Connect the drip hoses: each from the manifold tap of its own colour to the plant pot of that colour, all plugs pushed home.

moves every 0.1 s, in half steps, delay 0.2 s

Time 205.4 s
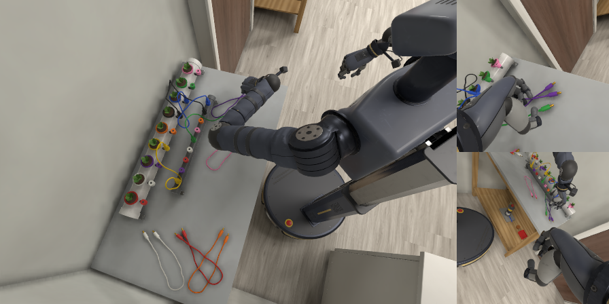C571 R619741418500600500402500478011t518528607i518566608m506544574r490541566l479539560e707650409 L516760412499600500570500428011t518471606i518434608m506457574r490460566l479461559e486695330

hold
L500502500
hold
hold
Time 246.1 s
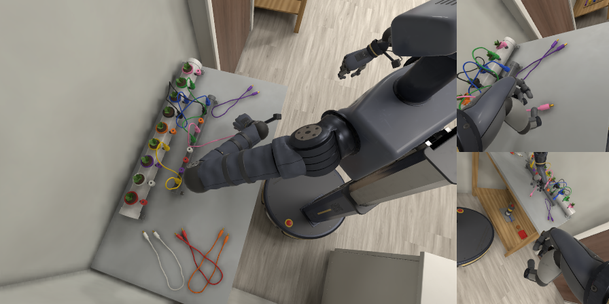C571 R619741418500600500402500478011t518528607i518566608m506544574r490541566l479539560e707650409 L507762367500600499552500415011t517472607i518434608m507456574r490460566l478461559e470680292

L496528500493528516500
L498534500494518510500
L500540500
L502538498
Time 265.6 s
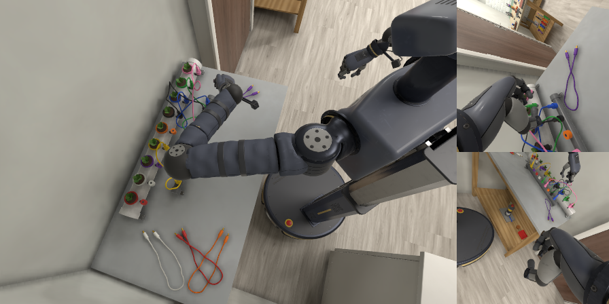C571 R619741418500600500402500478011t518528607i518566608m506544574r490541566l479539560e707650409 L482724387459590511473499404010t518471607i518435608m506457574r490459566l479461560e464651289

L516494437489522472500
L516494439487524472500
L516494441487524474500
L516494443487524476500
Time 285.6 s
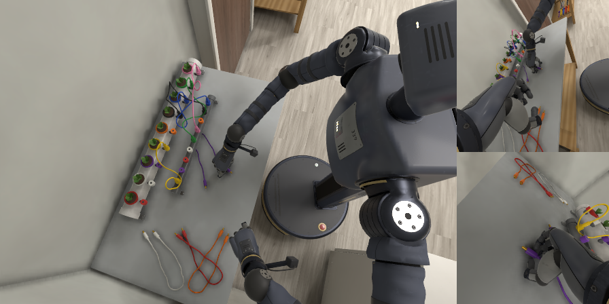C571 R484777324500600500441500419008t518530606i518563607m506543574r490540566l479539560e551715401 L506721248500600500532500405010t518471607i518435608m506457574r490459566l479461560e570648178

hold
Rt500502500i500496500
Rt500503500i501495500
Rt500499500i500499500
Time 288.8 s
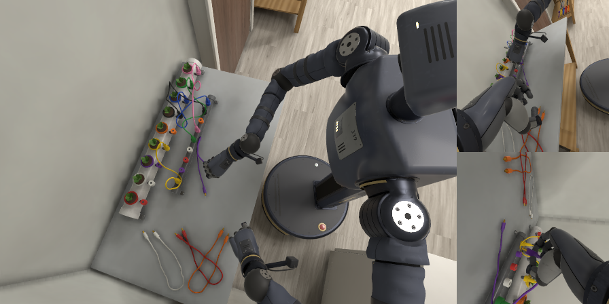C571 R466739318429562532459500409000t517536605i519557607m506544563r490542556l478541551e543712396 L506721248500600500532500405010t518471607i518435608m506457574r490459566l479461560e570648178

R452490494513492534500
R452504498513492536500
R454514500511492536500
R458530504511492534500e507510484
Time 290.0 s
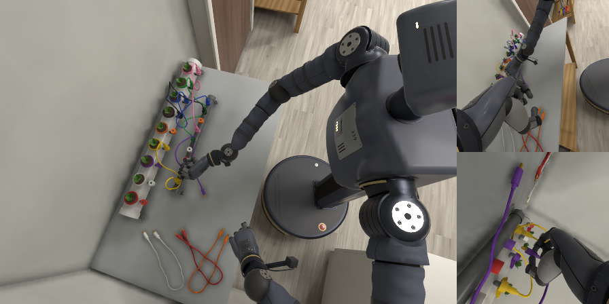C571 R434749321406517530470500405001t519535605i519557607m506545562r490543556l478542551e539713384 L506721248500600500532500405010t518471607i518435608m506457574r490459566l479461560e570648178

R492502502
R498504500
R500504500
hold
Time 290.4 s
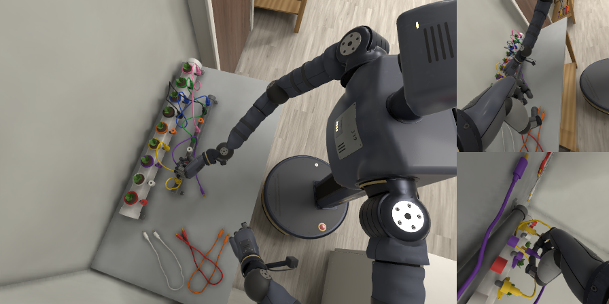C571 R432749321406518530470500405001t519535605i519557607m506545562r490543556l478542551e538713383 L506721248500600500532500405010t518471607i518435608m506457574r490459566l479461560e570648178

hold
hold
hold
hold
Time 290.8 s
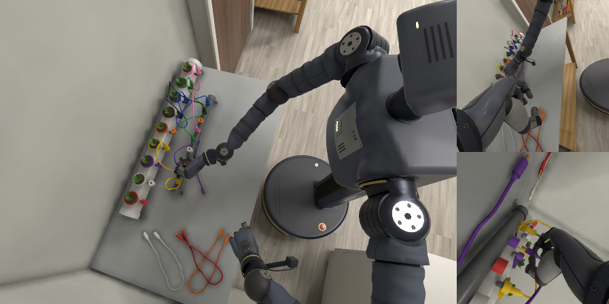C571 R432750321406518530470500405001t519535605i519557607m506545562r490543556l478542551e538713383 L506721248500600500532500405010t518471607i518435608m506457574r490459566l479461560e570648178

hold
R500506500
R498512498
R498514498
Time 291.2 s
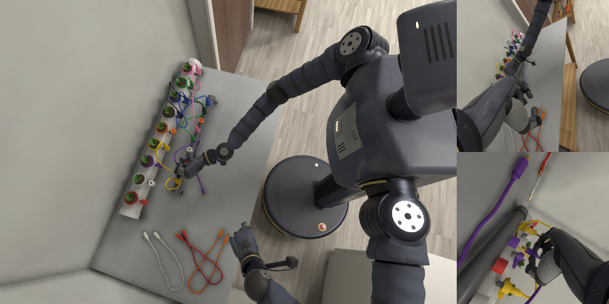C571 R432750321406517530470500405001t519535605i519557607m506545562r490543556l478542551e538713382 L506721248500600500532500405010t518471607i518435608m506457574r490459566l479461560e570648178

R498510500
R502506500
R504504498
R504504500
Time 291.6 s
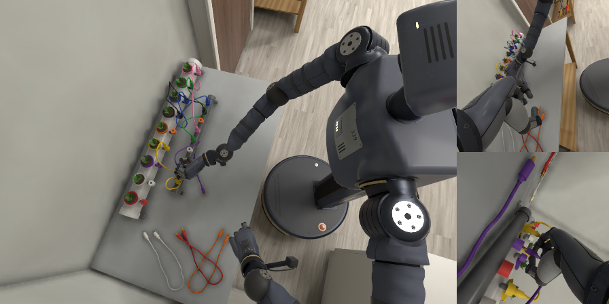C571 R432752321406517530470500405001t519535605i519557607m506545562r490543556l478542551e538713381 L506721248500600500532500405010t518471607i518435608m506457574r490459566l479461560e570648178

R504506502
R504506502
R506506500
R506508502
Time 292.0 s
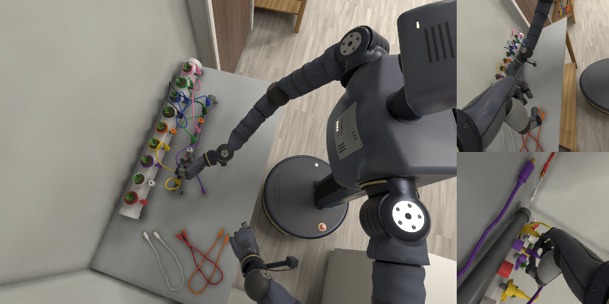C571 R432752321406517530470500405001t518535605i519557607m506545562r490543556l478542551e538713381 L506721248500600500532500405010t518471607i518435608m506457574r490459566l479461560e570648178

R504508504
R502508502
R502508498
Rt501516492i504483488
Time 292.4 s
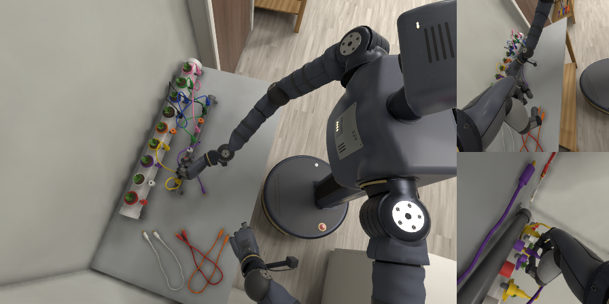C571 R433753321406517530469500405001t519535605i519557607m506545562r490543556l478542551e539713381 L506721248500600500532500405010t518471607i518435608m506457574r490459566l479461560e570648178

hold
hold
R502510500
R504512498
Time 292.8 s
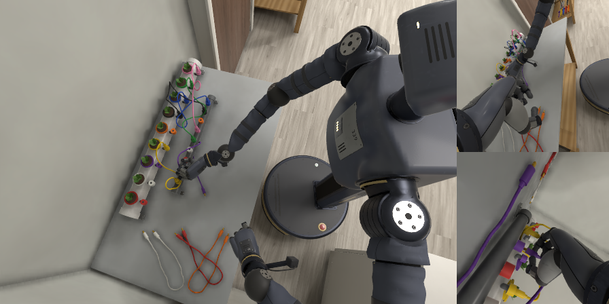C571 R433753321406517530469500405001t518535605i519557607m506545562r490543556l478542551e539713381 L506721248500600500532500405010t518471607i518435608m506457574r490459566l479461560e570648178

R502512498
R498514500
hold
R504510502
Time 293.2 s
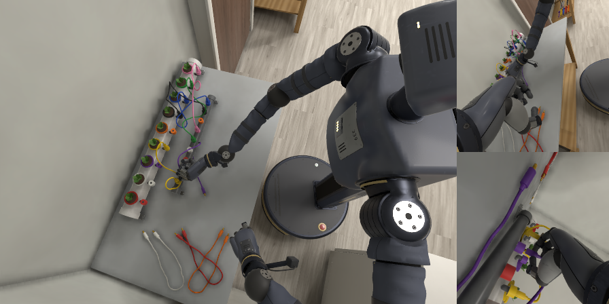C571 R433754320406517530469500405000t517536605i519557607m506545562r490543556l478542551e538713380 L506721248500600500532500405010t518471607i518435608m506457574r490459566l479461560e570648178

hold
hold
hold
R506510504502506500500
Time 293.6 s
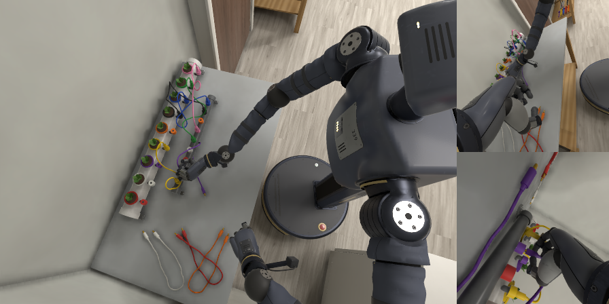C571 R433754320406517530470500405000t516536605i519557607m506545562r490543556l478542551e538713380 L506721248500600500532500405010t518471607i518435608m506457574r490459566l479461560e570648178

R510510506502510500500
R504510504500496500500
R496512502500480498500
R498512504502486498500
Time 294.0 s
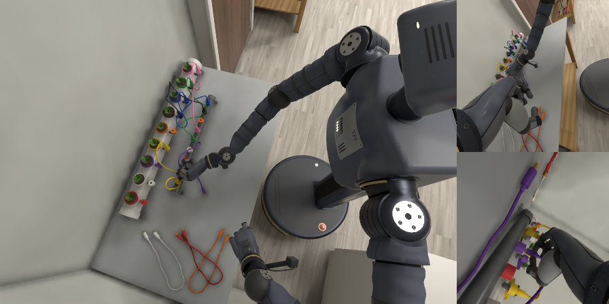C571 R433754320407517532468499405001t517535606i519557607m506545562r490543556l478542551e539714379 L506721248500600500532500405010t518471607i518435608m506457574r490459566l479461560e570648178

R504512506502504498500
hold
hold
hold
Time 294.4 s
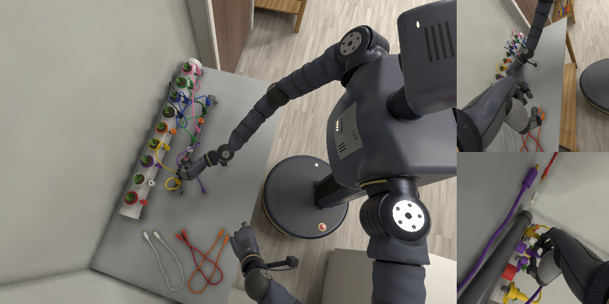C571 R433754320406517529471500404000t516536605i519557607m506545562r490543556l478542551e538713380 L506721248500600500532500405010t518471607i518435608m506457574r490459566l479461560e570648178

hold
R504508506500502500500t504512494i503486491
R504502504t501504498i501495497
R502500504t500499500i500501500
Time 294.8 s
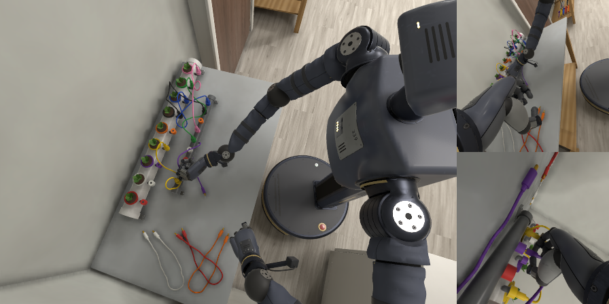C571 R433754321406517529470499405001t517535605i519557607m506545562r490543556l478542551e539713380 L506721248500600500532500405010t518471607i518435608m506457574r490459566l479461560e570648178

R502498502t499498500i500502500
R502484500t499496501i500502499
R502474498
R502478498t500498500i500501500
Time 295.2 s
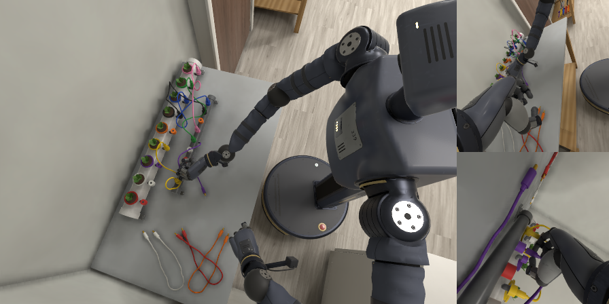C571 R433753321406517530470500405005t517533606i518560608m506545562r490543556l478542551e539714381 L506721248500600500532500405010t518471607i518435608m506457574r490459566l479461560e570648178

Rt500501499i499502500m500499503r500499502l500499502
Rt501501500m500498507r500497504
Rt501504500i500496500m500499511r500498509l501497508
Rt501505501i500496501r500499508l501498507
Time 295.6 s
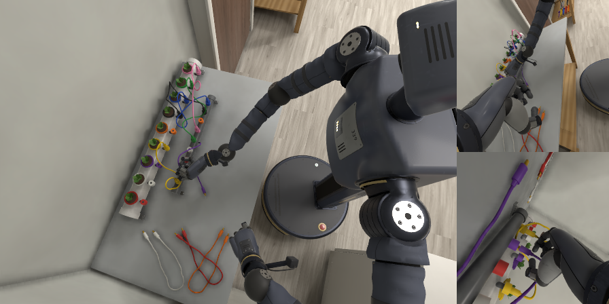C571 R434750321406517530470500405006t517532606i518562607m506544565r490541558l478541553e540714382 L506721248500600500532500405010t518471607i518435608m506457574r490459566l479461560e570648178

Ri500496501
Rt500503500i500495500m500500502
Rt500498500i501495500
Rt500496499i501495499
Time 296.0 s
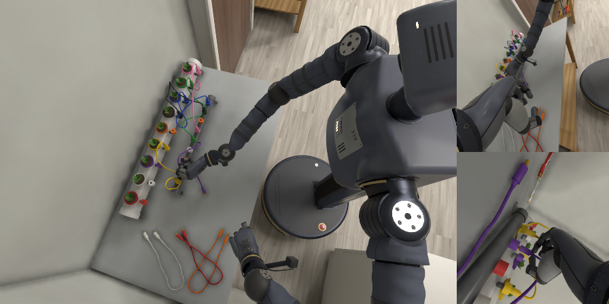C571 R434750321406517530470500405000t517536607i518557608m506544574r490540566l479539559e540714382 L506721248500600500532500405010t518471607i518435608m506457574r490459566l479461560e570648178

Rt501502498i501496498
Rt501510495i502491494m500500497r500500497l500500498
Rl501500497
R502508502t501509496m500500497r500500497
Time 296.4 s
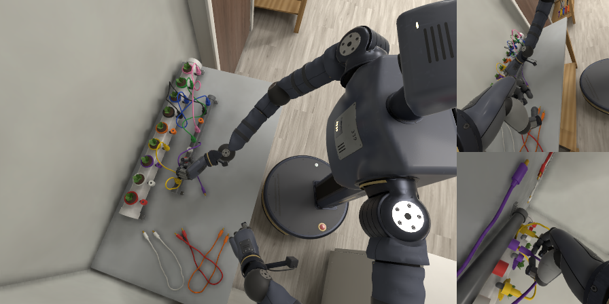C571 R433750320406517530470500405000t518536606i520553608m506543574r490540566l478539559e540714382 L506721248500600500532500405010t518471607i518435608m506457574r490459566l479461560e570648178

R502516504t501509496i499491495m500500497r500500497l501501497
R502518504t501511494i499489493m500500497r500500497
Rt502513493i500487492m500500497r500500497l500500498
R502516504t502515492i501485490m500500497r500500497l500500498
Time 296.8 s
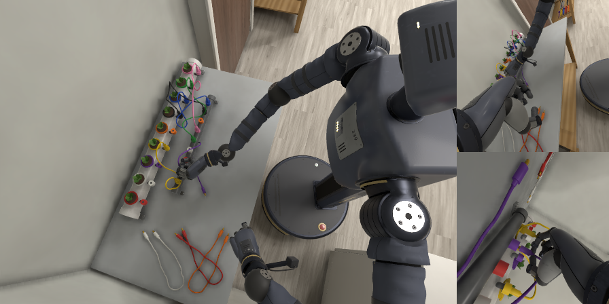C571 R434751320406516530470499405000t517537605i521553608m506543569r490540561l479540555e539714382 L506721248500600500532500405010t518471607i518435608m506457574r490459566l479461560e570648178

Rt503516491i502484489m500500497l500500498
Rt504518490i504483488m500500497r500501497l500501498
R502514504502500498500t504517490m500500497l500501498
Ri504483488m500501498
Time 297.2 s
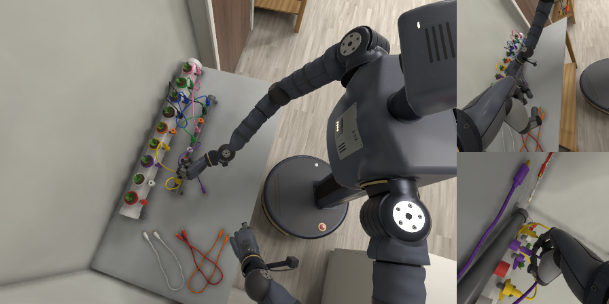C571 R434751320406517530470499405000t516538605i519553607m506544566r490540558l479540553e540714382 L506721248500600500532500405010t518471607i518435608m506457574r490459566l479461560e570648178

Rm500501498r500501499l500501499
hold
R502520506
R502526508m500501500r500501499
R504530510
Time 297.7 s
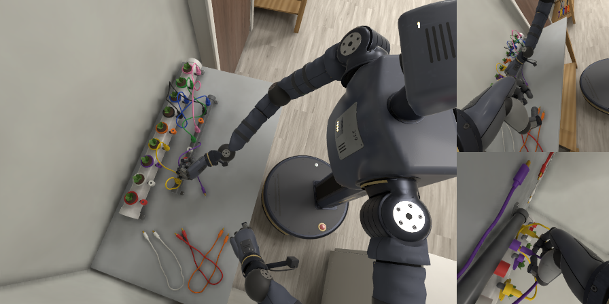C571 R433751321406517530470499405000t516538605i519554607m506545563r490542557l478542551e539714382 L506721248500600500532500405010t518471607i518435608m506457574r490459566l479461560e570648178

R506534512
R502536512
R498536512
R500536512
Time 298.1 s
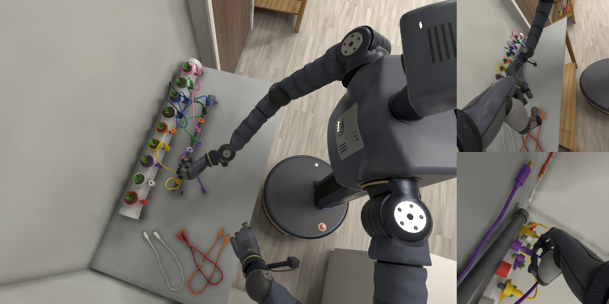C571 R433752321406516529470499405000t515539604i519554608m506545563r490542556l478542551e539714381 L507721248500600500532500405010t518471607i518435608m506457574r490459566l479461560e570648178

R504528510
hold
R508528512
hold
hold
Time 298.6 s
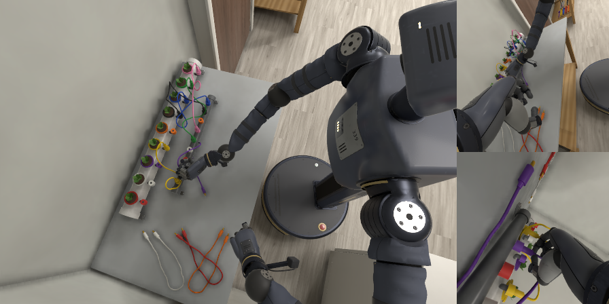C571 R433753321406516529470499405000t515539604i519555608m506545563r490542556l478542551e539713381 L507721248500600500532500405010t518471607i518435608m506457574r490459566l479461560e570648178

R504512506
R500500502i504481487
R500498500t504511494i503487491m500500502r500500502l500499501
Rt503501500i501499497m500499507r500498506l500499503
Rt502493503i499507500l501497506
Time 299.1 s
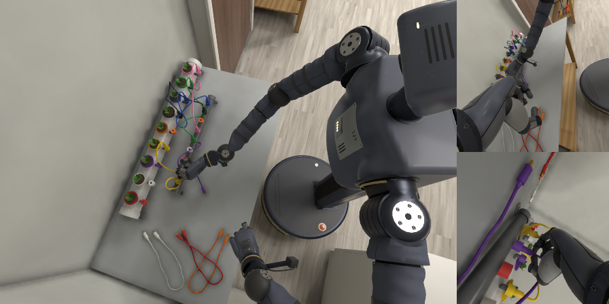C571 R433752321406518530470500405000t515539604i519554608m506545563r490542556l478541551e539714381 L506721248500600500532500405010t518471607i518435608m506457574r490459566l479461560e570648178

Rt502492503i499508500r500498507l501498507
Rt502492503i499507500m500500502
R500500498t500497500i499503500m500500502r500500503
Rt500500499m500500502r500500502
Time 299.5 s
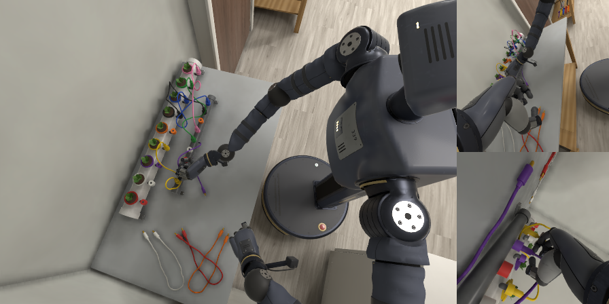C571 R433752321406517530470500405007t518532607i518562608m506544570r490540564l479539559e539714381 L506721248500600500532500405010t518471607i518435608m506457574r490459566l479461560e570648178

R504498498i500499500m500500502
R522488495m500500502
R540476491498502498500
R542464488496508488500m500500502e515506521
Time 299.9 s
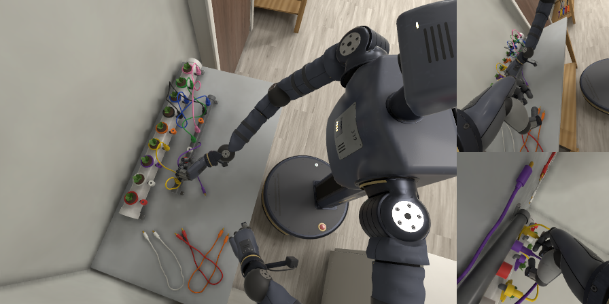C571 R435751320406517530470500405007t518531606i518563608m506544572r490540566l479539559e541714382 L506721248500600500532500405010t518471607i518435608m506457574r490459566l479461560e570648178

R534458491491516478500t500497500i500503500e499496514
R528458489489520470500
R524462491487522468500
R520460491487522470500
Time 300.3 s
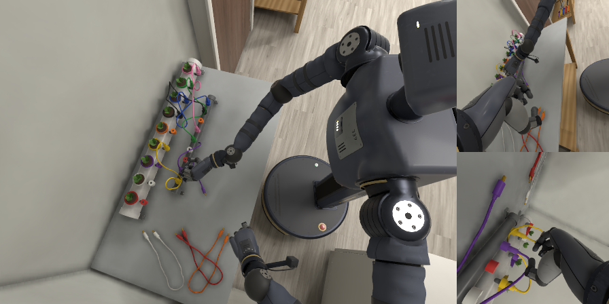C571 R443744318413532537461500408010t518529606i518565608m506544574r490540566l479539559e542714385 L506721248500600500532500405010t518471607i518435608m506457574r490459566l479461560e570647178

R518458493485522471500
R518460489483522471500
R520462487483522473500
R519464479481522475500
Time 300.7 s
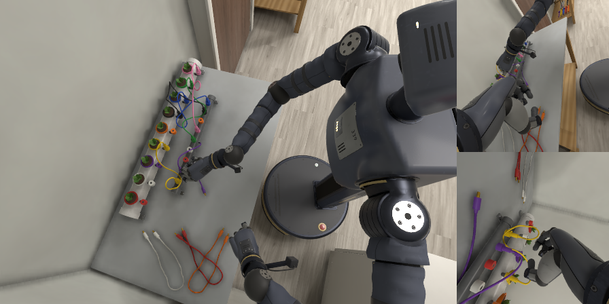C571 R447736317429554545446500416011t518529606i518565608m506544574r490540566l479539559e539713381 L506721248500600500532500405010t518471607i518435608m506457574r490459566l479461560e570648178

R519470475481522475500
R519480469479522475500
R517490465479522477500e490494450
R515508465477520477500e485488467
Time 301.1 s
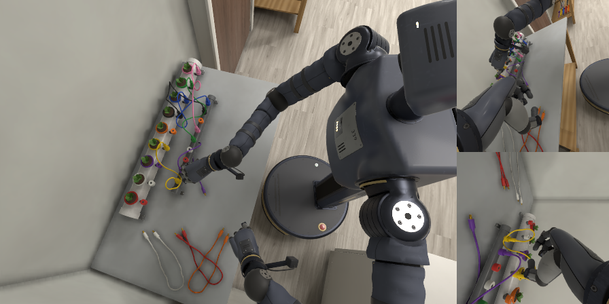C571 R452731311448572546434500425011t518529606i518565608m506544574r490540566l479539559e537712372 L506721248500600500532500405010t518471607i518435608m506457574r490459566l479461560e570648178

R511524472477520477500e479482485
R507538480475522479500e478480499
R505542486475522481500e482486505
R504544492473522481500e496498500
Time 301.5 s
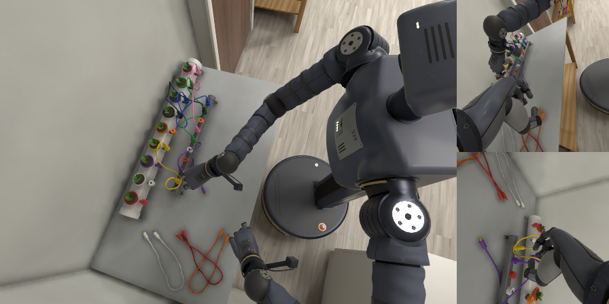C571 R456735305468587539423500436011t518529606i518565608m506544574r490540566l479539559e533709367 L506721248500600500532500405010t518471607i518435608m506457574r490459566l479461560e570647178

R502544494473522481500e502502502
R502546496473520483500e502500506
R500546498471520485500e508506506
R502546500469522485500
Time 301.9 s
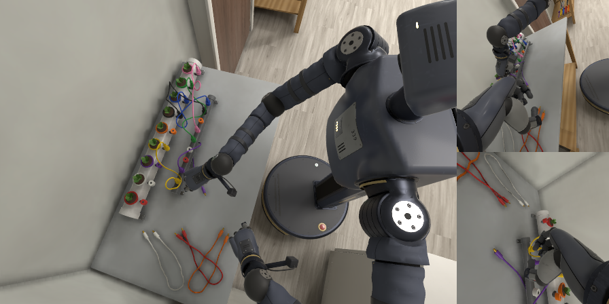C571 R457745303486596524414500449011t518529606i518565608m506544574r490540566l479539559e532708368 L506721248500600500532500405010t518471607i518435608m506457574r490459566l479461560e570648178

R502546500471520487500
R502546500476516491500
R502548500482514493500
R500540500490508496500
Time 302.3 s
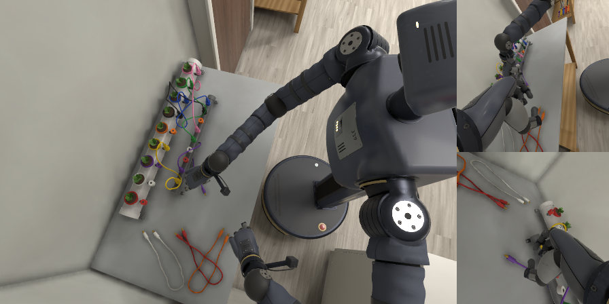C571 R458756302498600505407500462011t518529606i518565608m506544574r490540566l479539559e536712368 L506721248500600500532500405010t518471607i518435608m506457574r490459566l479461560e570648178

R500528500494504498500
R500514500
R500506500
hold
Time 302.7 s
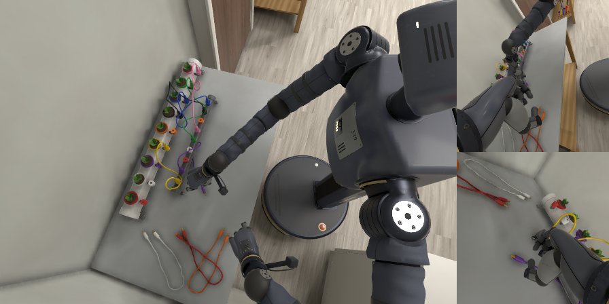C571 R458762302500600500406500467011t518529606i518565608m506544574r490540566l479539559e538713367 L506721248500600500532500405010t518471607i518435608m506457574r490459566l479461560e570648178

hold
hold
R504522502500494500500
R506546502500490500500
R504554504
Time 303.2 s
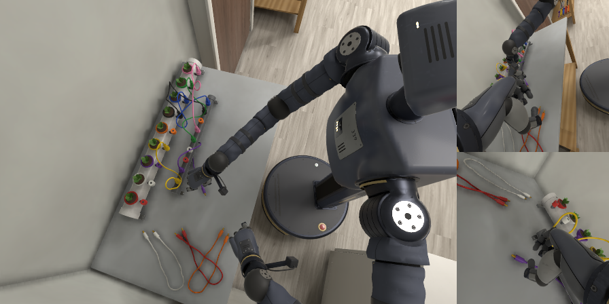C571 R458764301500600500406500465011t518529606i518565608m506544574r490540566l479539559e538713367 L506721248500600500532500405010t518471607i518435608m506457574r490459566l479461560e570647178

R502548502e496498500
R500538500e490494504
R500528500e490494502
R500518500
